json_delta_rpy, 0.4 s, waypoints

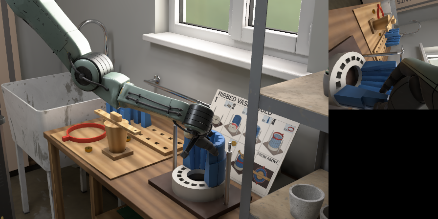R 406 -528 200, 62 -26 -74, 41 91 3, 10, tips 20 36 148, 21 75 150, 9 54 76, -13 52 67. Camera -701 -1155 814, 75 56 -35, 59 -80 0

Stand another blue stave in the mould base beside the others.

{"arm": {"position": {"x": 0.4, "y": 0.3, "z": -4.4}, "rotation": {"roll": -0.4, "pitch": 0.0, "yaw": 0.4}, "grip": 0.10, "thumb": {"thumb_x": 0.0, "thumb_y": -1.0, "thumb_z": 0.0}, "index": {"index_x": -0.4, "index_y": 1.4, "index_z": 0.3}, "middle": {"middle_x": 0.0, "middle_y": 0.0, "middle_z": -0.1}, "ring": {"ring_x": 0.0, "ring_y": 0.1, "ring_z": 0.0}}}
